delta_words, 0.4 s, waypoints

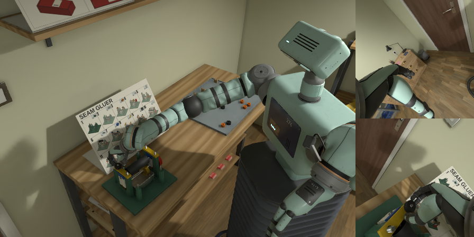R -237 835 785, 0 100 -1, -86 0 51, 31, tips 11 18 104, 20 63 105, 5 61 105. L 221 517 326, 0 100 0, 84 0 55, 81, tips 13 10 103, 18 -89 104, 3 -90 105. Base. Camera 992, 0 61 79, 100 0 0

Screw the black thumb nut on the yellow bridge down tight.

R right 0 ccw 17 close 1t501499500i500498500m500500500 B500500500
